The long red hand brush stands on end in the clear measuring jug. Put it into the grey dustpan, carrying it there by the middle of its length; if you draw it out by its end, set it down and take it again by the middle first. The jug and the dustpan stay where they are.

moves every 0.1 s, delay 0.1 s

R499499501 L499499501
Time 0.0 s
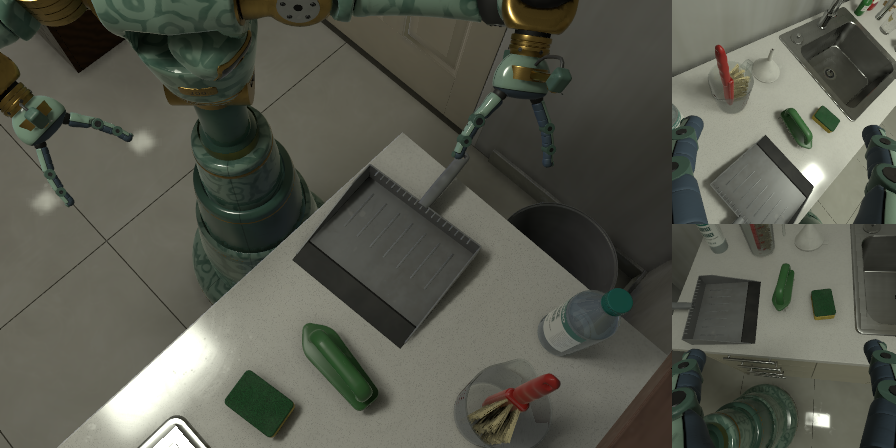C570 R429654325563565458440506420083t500451596i500549597e349660352 L540635317486564424403477498083t500550596i500451597e553656388

L497503496497503503500
L495510487492507509500
L492519476488512513500
L489527467486517514500t500499500i500501500
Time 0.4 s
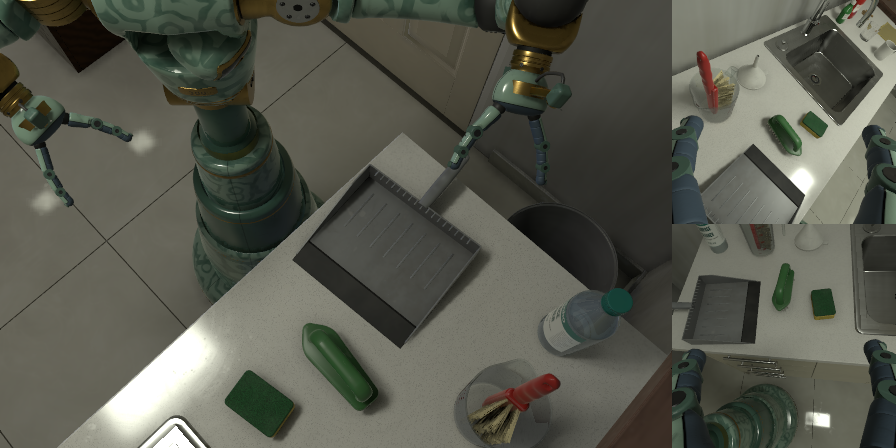C570 R428654324563565458440506420083t500451596i500549597e349660351 L538638312475556421405468508083t500550596i500451597e553659388

L488531463486518509500
L489531464488516500500t500499500i500501500
L491528469491513491500
Re500500500 L495525475494510484500e502443498
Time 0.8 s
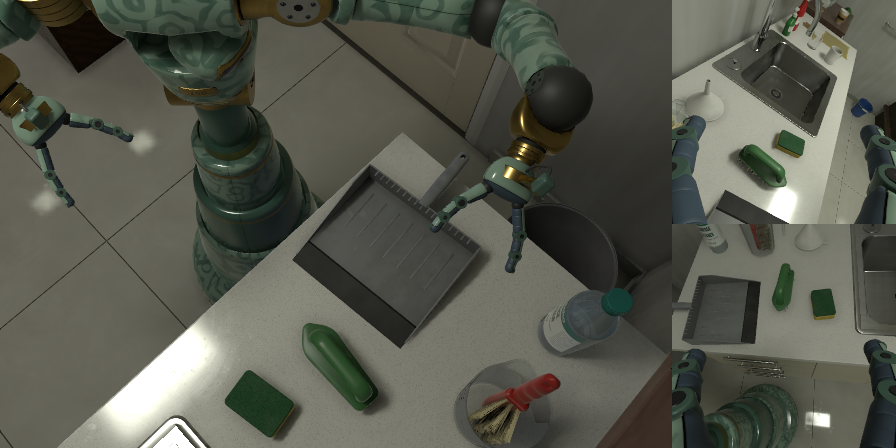C570 R429654324563566458440506420083t500451596i500549597e349660351 L532652295450539423414468540083t500548596i500452597e553661386

L499524479498508477500e496424493
L500524481503508469500e487432479
L496523482507510463500t500499500i500501500
L498520485510510460500
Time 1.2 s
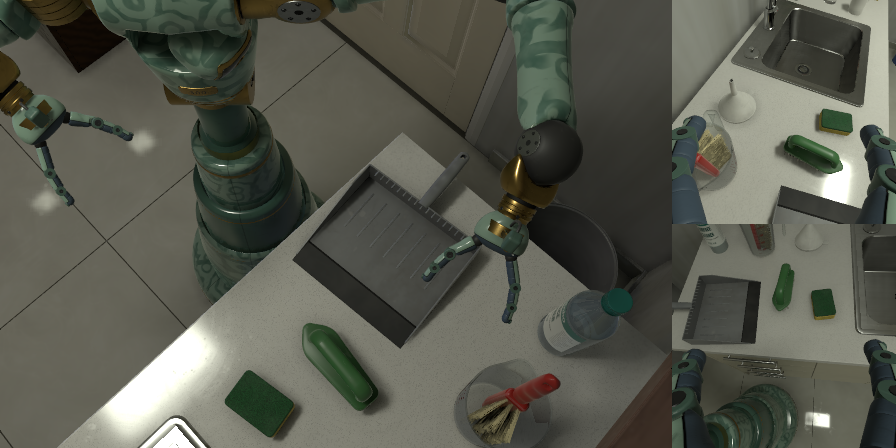C570 R429654325563565458440506420083t500450596i500549597e349660352 L532662286459557429413499550083t500548596i500452597e551638382

L500517489513510460500t500497501i500505501
L501515492514510461500t500488503i500518504
L502515494515511462500t500496500i500503500
L503515495517512463500t500488502i500518502e470486466
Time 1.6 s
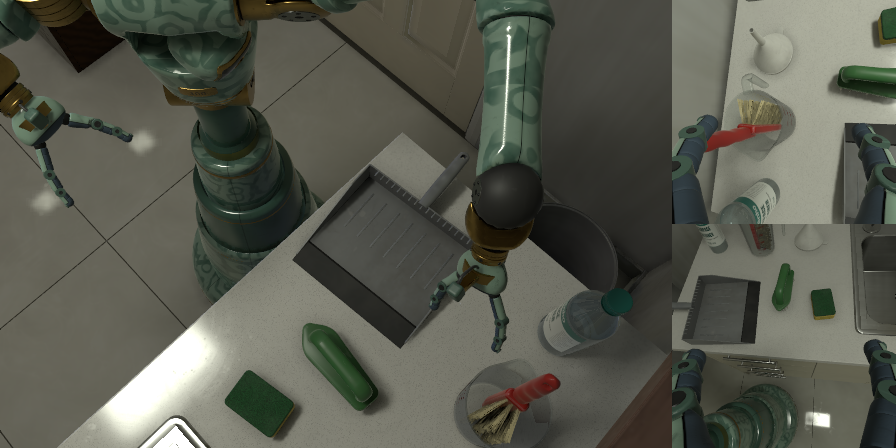C570 R428654324563566458440506420083t500450596i500549597e349660352 L534671281492584447434535566069t500541598i500462599e539621368

L504516495518514464500t500504498i500495497e477500468
L506517496518515465500t500497500i500506500e484509470
L508518497518517466500t500485499i500522497e489516473
R500500502 L509519498518519467500t500498499i500501499e492520476
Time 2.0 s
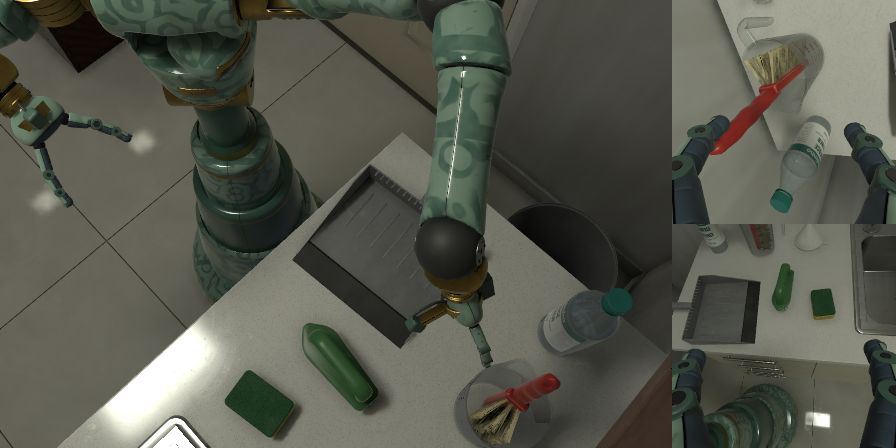C570 R428654324563565458440506420083t500450596i500549597e349660352 L537679279532589468473541587061t500538598i500466599e529619354

L512521499517523469500t500489498i500513497e496521481
L514523499515527472500t500507498i500486498e502521488
L516526499511531475500t500504499i500491499e506518495
L519526498506534479500
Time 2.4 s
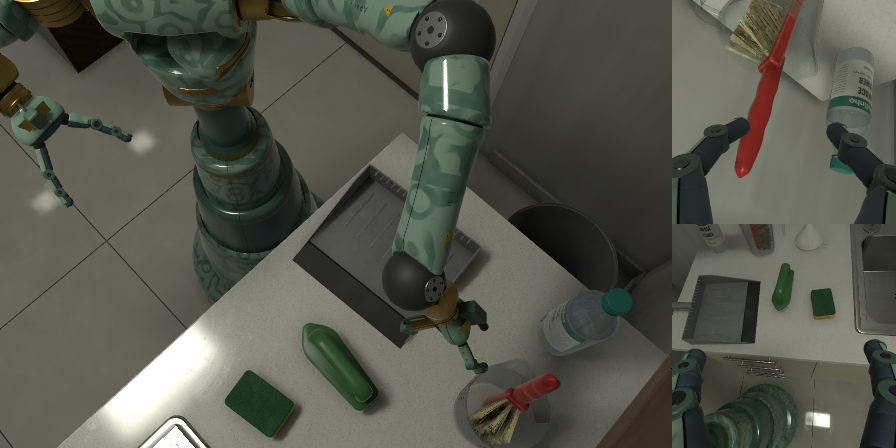C570 R428654324563565458440506420083t500450596i500549597e349660352 L543689277559575470523521595048t500532597i500473597e528628347

L518522498502532484500t500499500i500498500
L515517498500525488500t500498500
L510511499499516492500
L504504500499508496500
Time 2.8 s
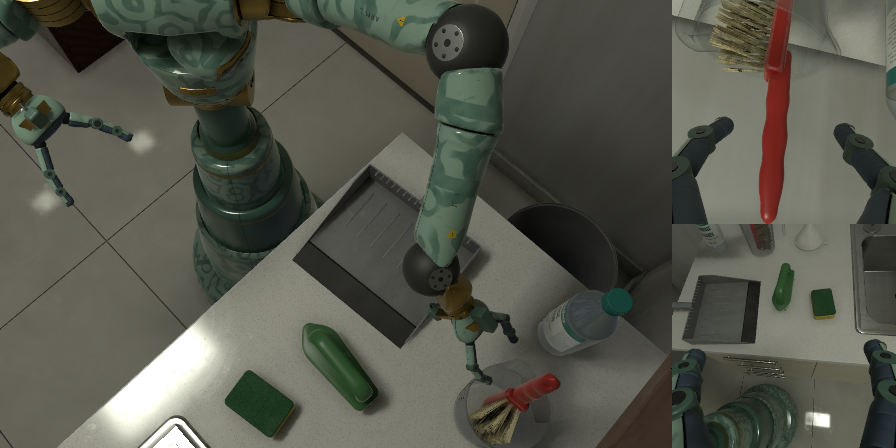C570 R428654325563565458440506420083t500450596i500549597e349660352 L550698276557563447563508577055t500533596i500467597e533633349

hold
hold
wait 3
L500498502
hold
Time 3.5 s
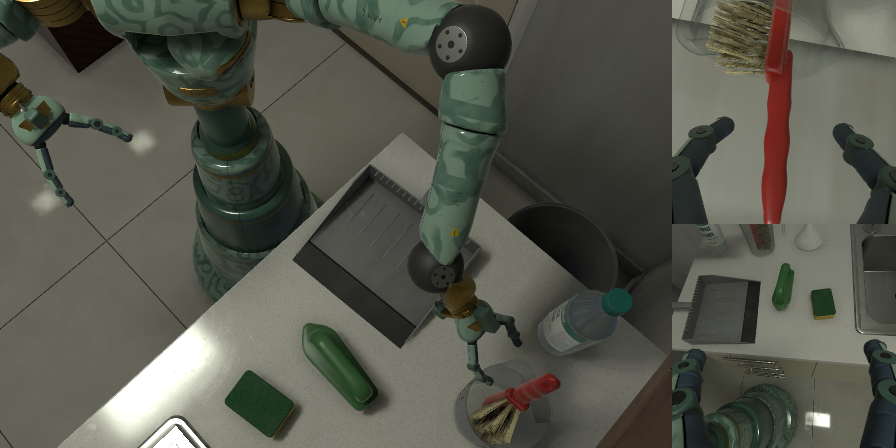C570 R428654324563565458440506420083t500450596i500549597e349660352 L550698275555561444567507574054t500533596i500467597e534634350

L499498502
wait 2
R499501502 L500501501
R500508501e502512498 L500508501e500510498
R500516501e503521496 L499516502e501518498
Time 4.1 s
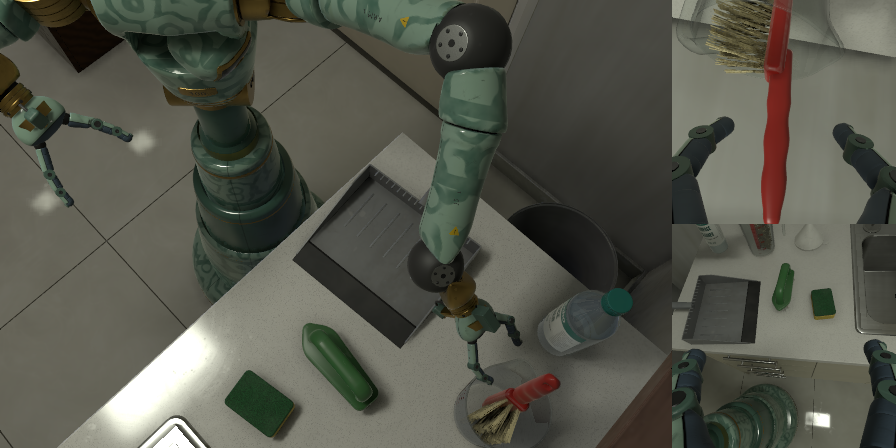C570 R428655325563565458440506420083t500450596i500549597e349660352 L550698275556561444567508574054t500533596i500467597e534634350

R500521501e502525497 L500521502e501523498
R499520501e502524498 L500520501e500522498
R499516502e502521496 L499515502e500519499
R499508502e503514495 L499507502e501513501
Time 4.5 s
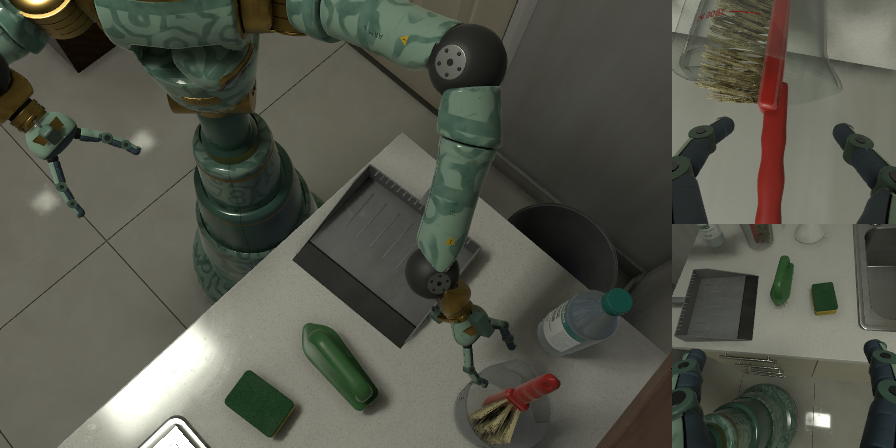C570 R428663324563565458440506420083t500450596i500549597e350670351 L550707275555561444567507574054t500533596i500467597e534642350

hold
R500499502
hold
hold
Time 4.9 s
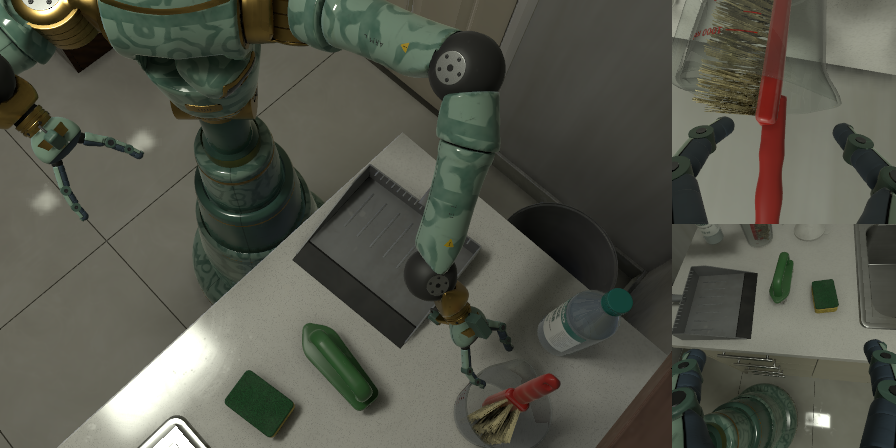C570 R428665325563565458440506420083t500450596i500549597e351673350 L550709276556561444567508574054t500533596i500467597e535645351

L506499494500503500500t500499500i500501500
L513499486499506500500t500496500i500509500
L516499483499508500500i500505500
L516500483500509500500t500497500
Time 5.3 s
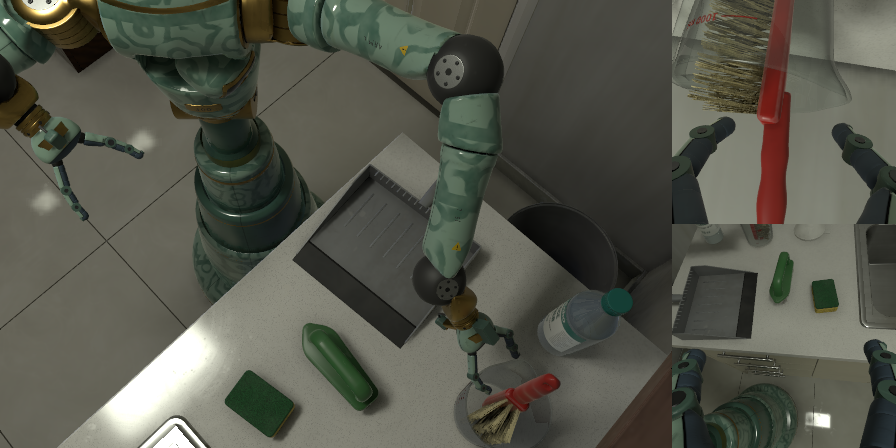C570 R428665325563565458440506420083t500450596i500549597e351673350 L553709272553561441570508571051t500532596i500469597e535646350

L513500485500507499500t500498500i500504499
L509500489499503499500
L504499495t500499500i500506499
Lt500485497i500523493
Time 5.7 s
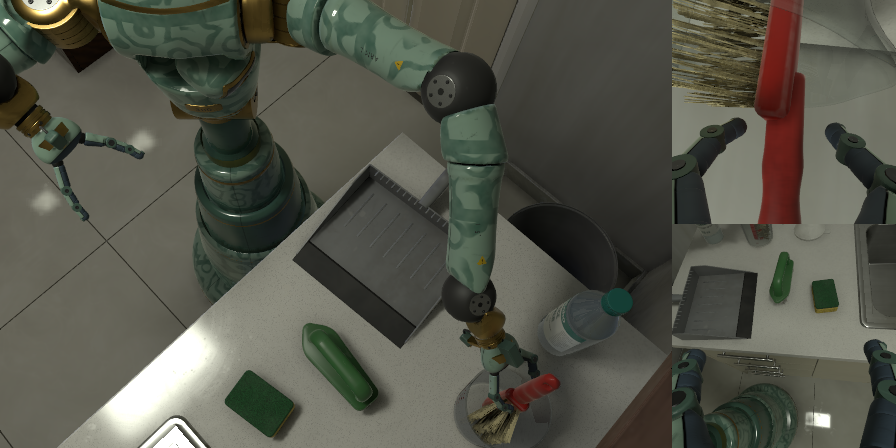C570 R429665324563565458440506420083t500450596i500549597e351673350 L559710265548561436576508564041t500528596i500476596e533650346

Lt500495499i500506499
Lt500485497i500518495
Lt500498501i500500502
Lt500484495i500519492
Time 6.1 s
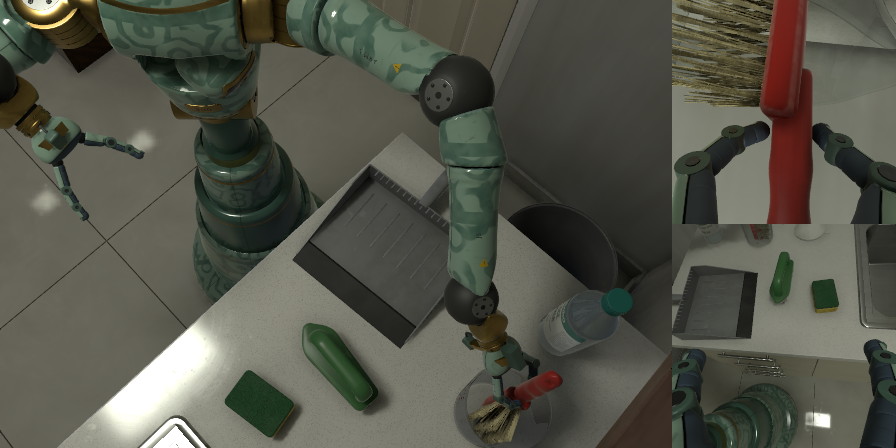C570 R428665325563565458440506420083t500450596i500549597e351673350 L559709265548561436576508564020t500519595i500488594e533650346

Lt500474486i500532475
Lt500469479i500536463
hold
Lt500469479i500538461
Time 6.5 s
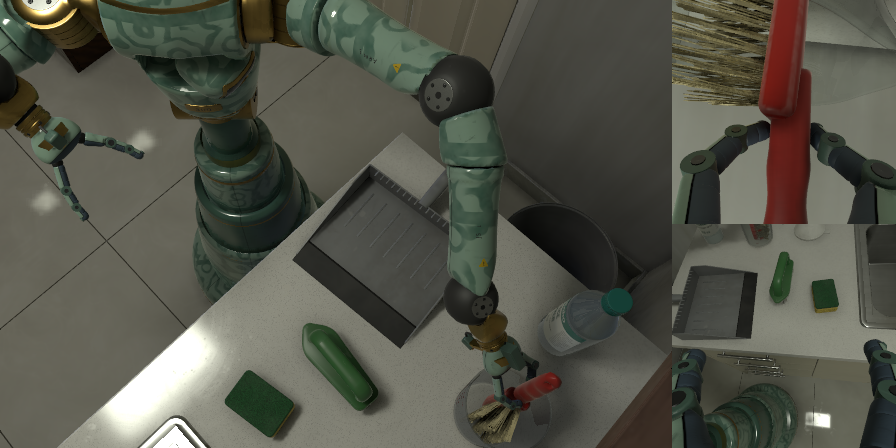C570 R428665325563565458440506420083t500450596i500549597e351673350 L559709265548561436576508564016t500516595i500488595e533650346

Lt500470480
Li500538460
hold
hold
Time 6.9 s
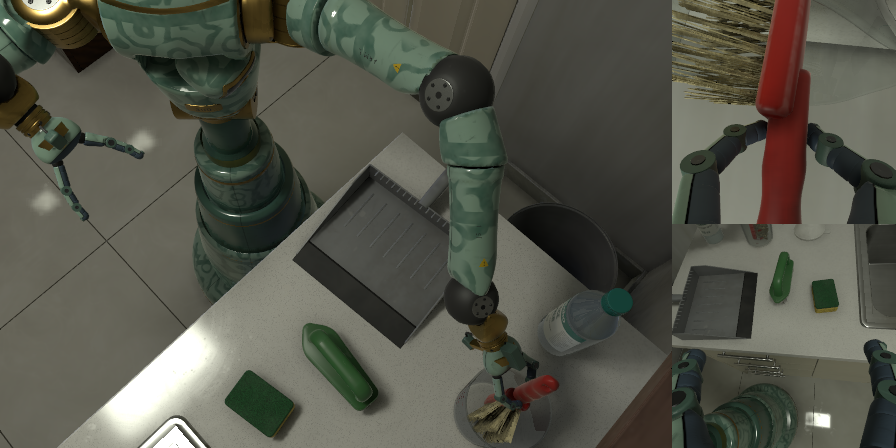C570 R428665325563565458440506420083t500450596i500549597e351673350 L559709265548561436576508564016t500515594i500488595e533650346

L499500502
hold
hold
L499488502
L500473502
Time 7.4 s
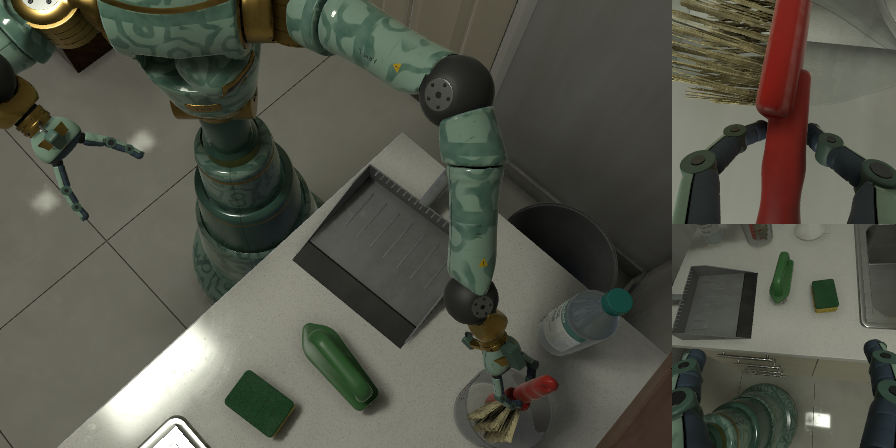C570 R428665325563565458440506420083t500450596i500549597e351673350 L559709265548561436576508564016t500515594i500488595e533650346

L500456502500500500500
L499445502t500472481i500538458
L498439502
L498437503
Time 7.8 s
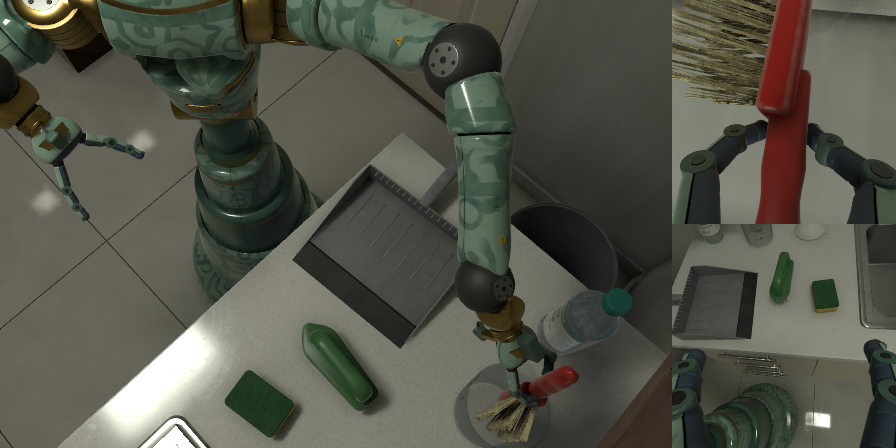C570 R429665325563565458440506420083t500450596i500549597e351673350 L560690265548561437576508564016t500515594i500488595e533641350

L496437506502502501500
L493441513504504502500
L485456528509509504500
L477475543513514506500
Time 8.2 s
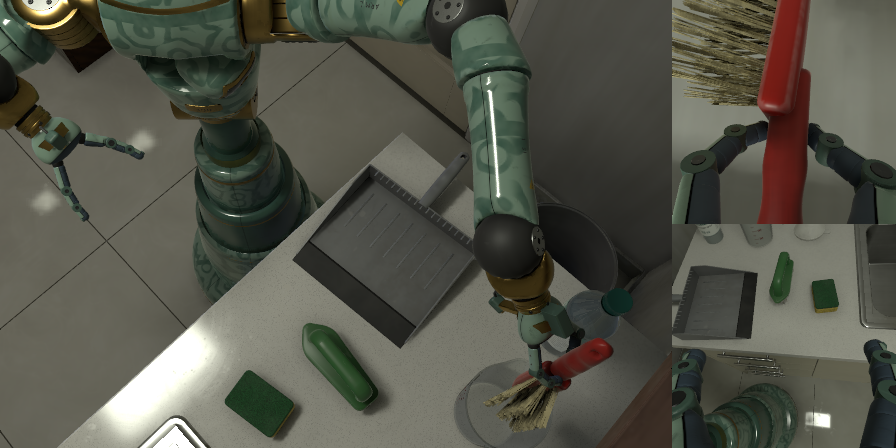C570 R429665324563565458440506420083t500450596i500549597e351673350 L557664269543565438579507561015t500515594i500488595e533632357

L473494550515517508500
L472509552516517508500
L472517552516516507500
L472520552516516507500
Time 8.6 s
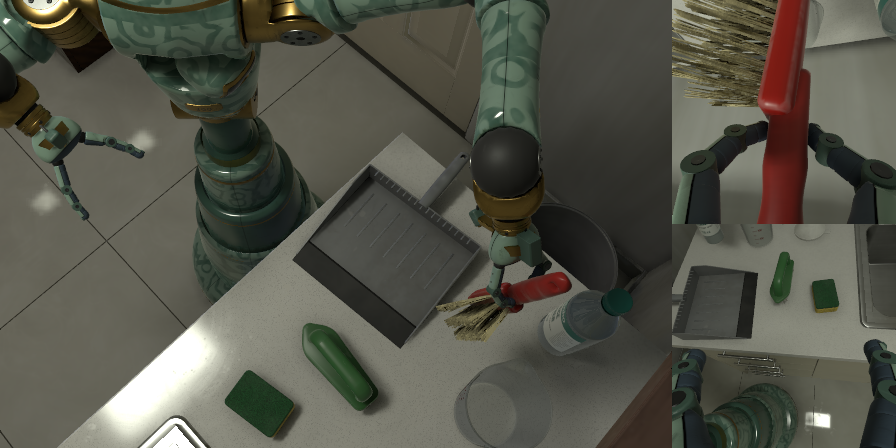C570 R429665325563565458440506420083t500450596i500549597e351673350 L546664290521582446591504542015t500515594i500488595e541631374

L471520551516516508500
L471520551515516508500
L474519548515515507500
L476519545514514506500e510533512
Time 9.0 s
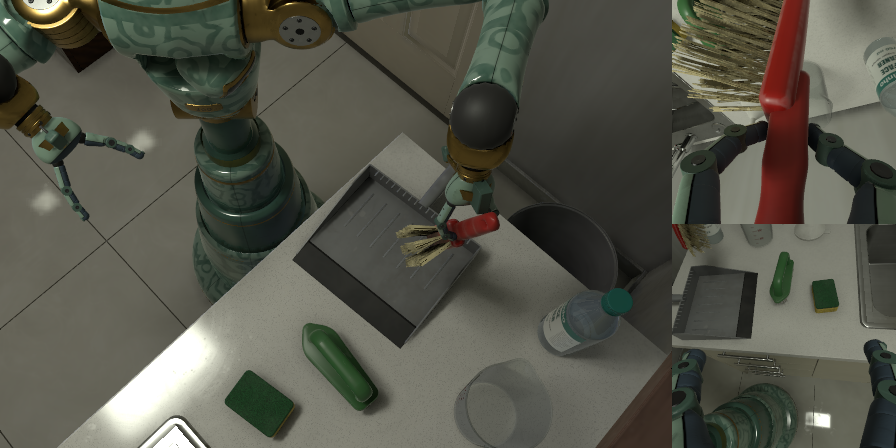C570 R429665325563565458440506420083t500450596i500549597e351674350 L534672312500593464598508520015t500515594i500488595e550643387

L476521543514514506500e504514517
L475525544514515507500e498493523
L479527539512511506500
L486525527507506503500
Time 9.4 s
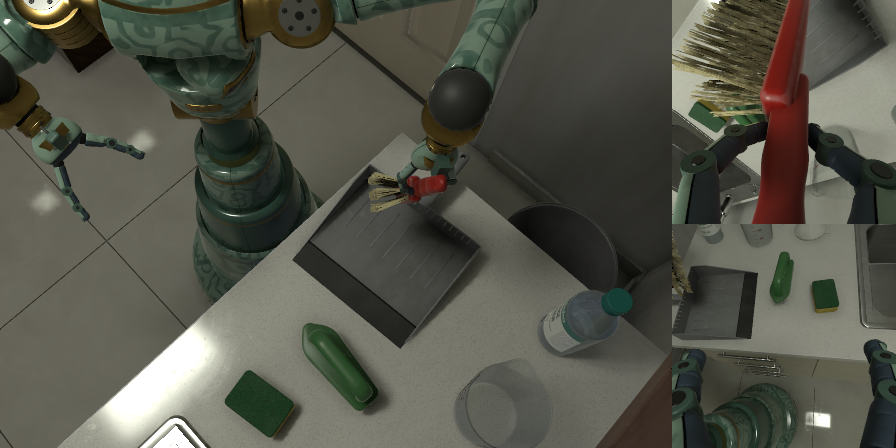C570 R429665325563566458440506420083t500450596i500549597e351674350 L524683330486598485599515500015t500515594i500488595e552649395

L492518515503503501500
L497507506
hold
L500499501
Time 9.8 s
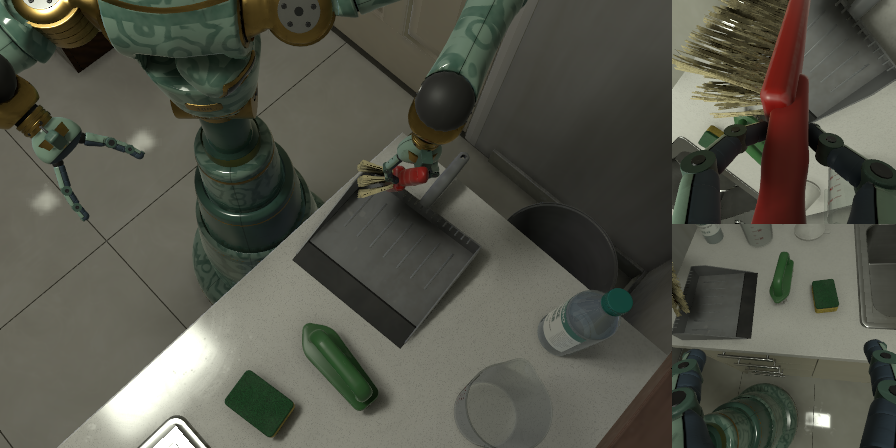C570 R429665324563566458440506420083t500450596i500549597e351674350 L521689336483598490599516497015t500515594i500488595e550646399

hold
L499507500
L499519497501500500500t500472482
L499528496
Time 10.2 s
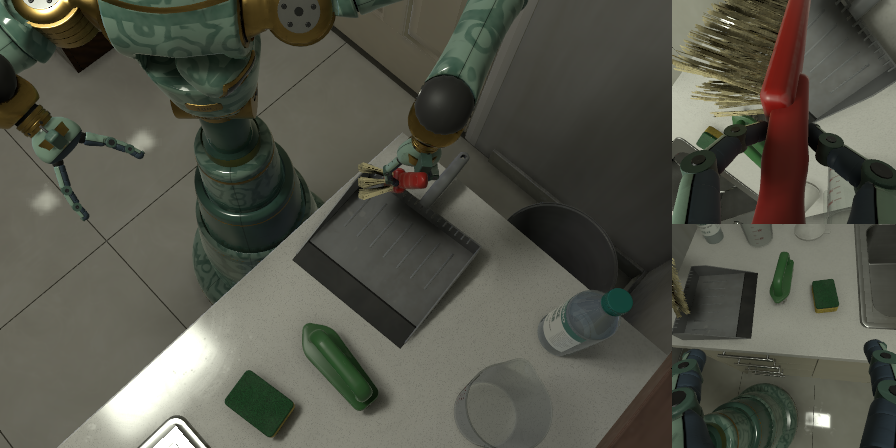C570 R429665325563565458440506420083t500450596i500549597e351674350 L521692335483598490599516497015t500515594i500488595e551647399

L499532497
L499531498
L499527498
L499521491
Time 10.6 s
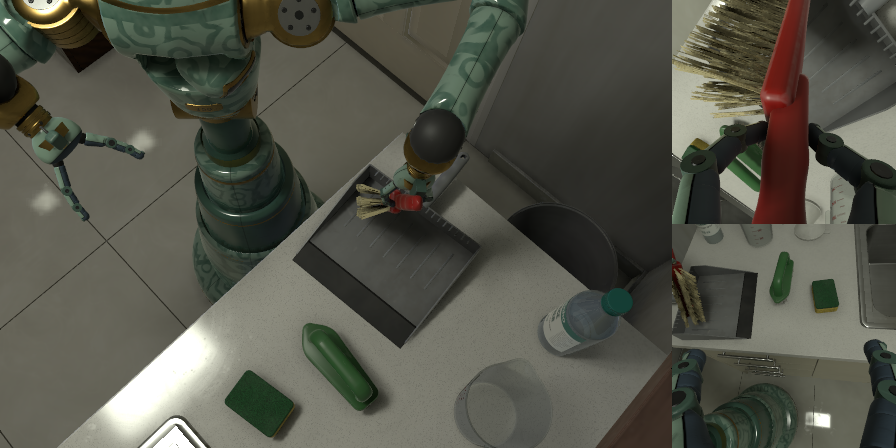C570 R429665325563566458440506420083t500450596i500549597e351674350 L521706333483598491599517497015t500515594i500489595e552651395

L499515481
L499513475
L499513473
L499514474
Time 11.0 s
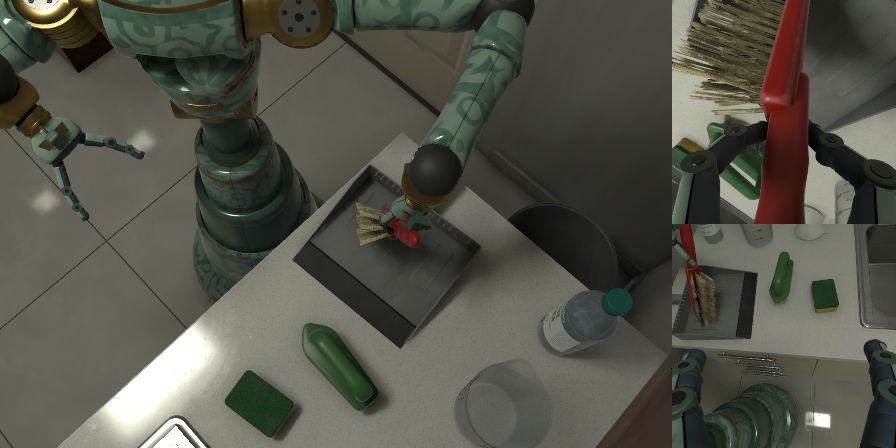C570 R429665324563566458440506420083t500450596i500549597e351674350 L521713324483598490599517497015t500515595i500489595e553662387

L499516475
L499520479
L499524485
L499526492
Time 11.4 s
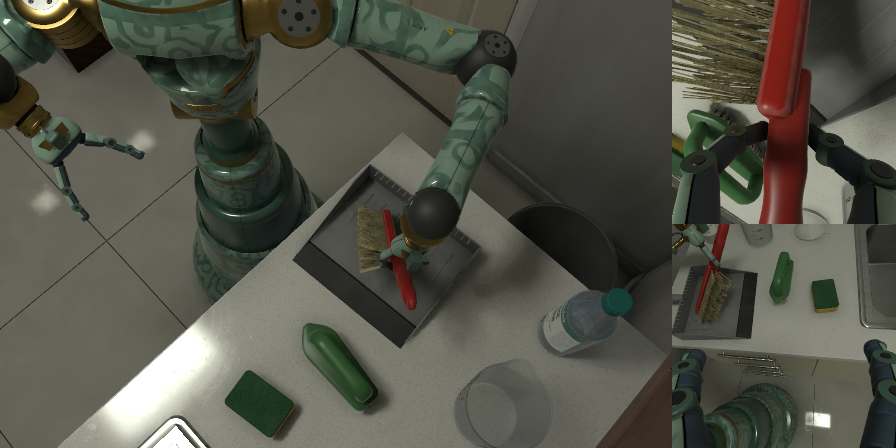C570 R429665324563565458440506420083t500450596i500549597e351674350 L520722313483598490599517497015t500515595i500489595e551678378

L499527498
L499527502
L500526502
L500524501
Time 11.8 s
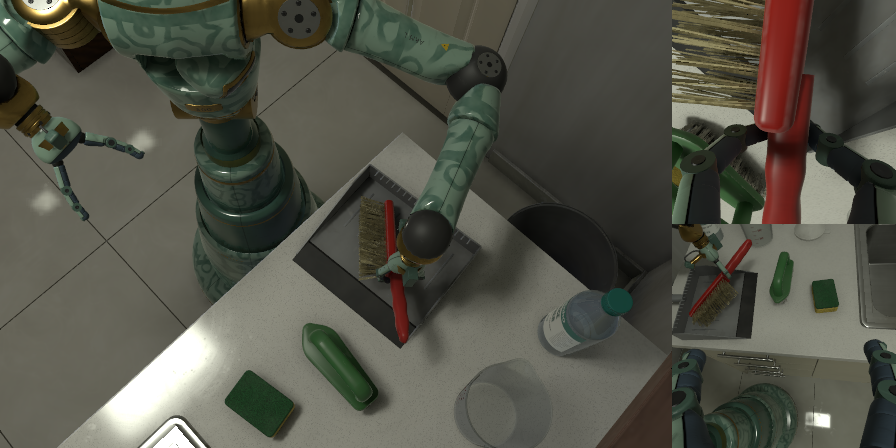C570 R429665325563565458440506420083t500450596i500549597e351674350 L520734312483598491599517497015t500515595i500489595e549684376

L499522501
L499518502
L499514502
L500510502
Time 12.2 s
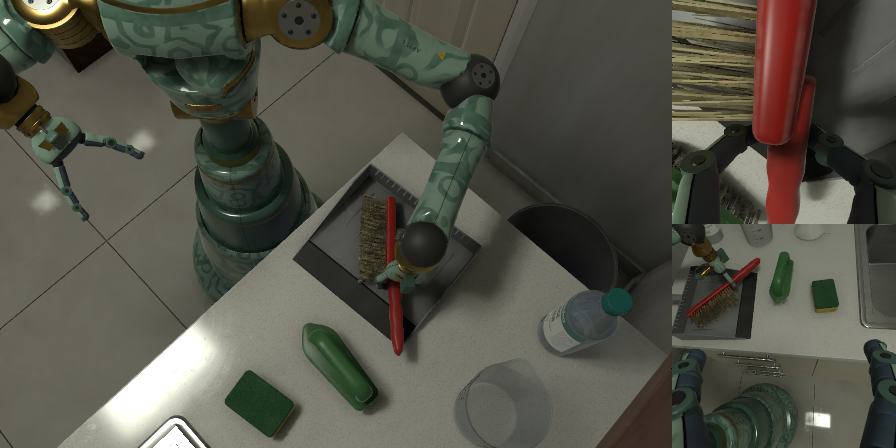C570 R429665324563565458440506420083t500450596i500549597e351674350 L520743312483598491599517497015t500515595i500489595e547689375

L500508501t500473484i500537461
L499505501t500486494i500524485
Lt500501500i500500501
Lt500502500i500498501
